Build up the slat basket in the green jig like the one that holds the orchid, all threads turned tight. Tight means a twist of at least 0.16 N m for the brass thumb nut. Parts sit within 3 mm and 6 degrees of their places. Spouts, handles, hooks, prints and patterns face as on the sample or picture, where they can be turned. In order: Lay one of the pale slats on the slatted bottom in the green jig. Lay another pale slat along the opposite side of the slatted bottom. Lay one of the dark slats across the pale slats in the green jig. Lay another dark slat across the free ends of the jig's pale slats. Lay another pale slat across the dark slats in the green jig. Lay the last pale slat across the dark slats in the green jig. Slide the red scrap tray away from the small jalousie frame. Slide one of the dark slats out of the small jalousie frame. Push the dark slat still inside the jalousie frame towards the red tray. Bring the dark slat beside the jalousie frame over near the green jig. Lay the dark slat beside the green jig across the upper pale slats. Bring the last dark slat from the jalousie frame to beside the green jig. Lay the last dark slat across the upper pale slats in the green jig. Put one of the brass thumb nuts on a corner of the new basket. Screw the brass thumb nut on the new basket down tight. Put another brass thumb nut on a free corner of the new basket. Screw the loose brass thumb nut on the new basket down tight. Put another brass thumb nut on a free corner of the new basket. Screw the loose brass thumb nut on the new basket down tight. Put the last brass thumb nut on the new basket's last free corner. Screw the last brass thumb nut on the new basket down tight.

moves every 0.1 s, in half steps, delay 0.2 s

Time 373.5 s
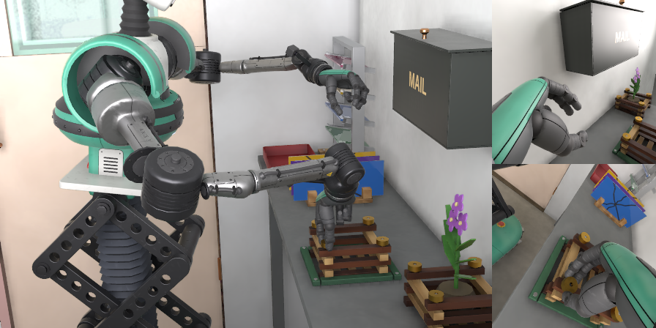C516 R537630561499600499514502599017t515530624i524563626m506561625r490542556l478541552e465574498 L560578648506571430417543536032t515477624i524429625m506430625r490460566l479461559e467564735

R500500498502596498500
R498502498500592498500e461508491
R498502500500594500500e464546509
R498502498500602500500
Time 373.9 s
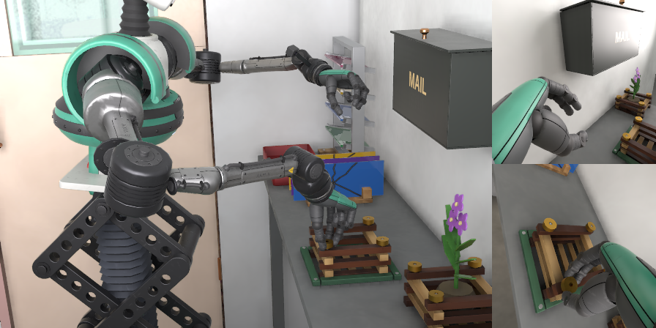C516 R537630561499600499575501566017t515529624i524563626m506561625r490542556l478542551e455571493 L560578648506571430417543536032t515477624i524429625m506430625r490460566l479461559e467564735

R498500498500608500500t504511497r500501499l500500499e495568536
R498500498498612500500
R498500498498608500500
R498500500498596500500
